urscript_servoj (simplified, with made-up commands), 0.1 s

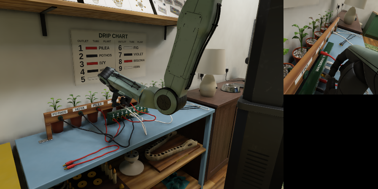R joints 1 8 97 -41 -94 105, 576 -156 901, 35 -9 -93, -28 -96 -1, 0, tips 22 42 128, 26 67 130, 8 54 75, -13 52 67. Torso joints 744. Base. Camera -109 573 1263, 56 -78 -28, -81 -59 1
servoj([0.0250, 0.1367, 1.6870, -0.7102, -1.6358, 1.8339])
rq_move(255)
set_thumb([0.022, 0.042, 0.128])
set_index([0.026, 0.067, 0.130])
set_middle([0.008, 0.054, 0.075])
set_ring([-0.013, 0.052, 0.067])
set_torso([0.744])
set_base([0.000, 0.000, 0.0000])

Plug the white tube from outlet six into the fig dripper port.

servoj([0.0337, 0.1690, 1.5936, -0.7021, -1.5812, 1.8685])
set_thumb([0.026, 0.060, 0.119])
set_index([0.028, 0.050, 0.119])
set_middle([0.008, 0.053, 0.075])
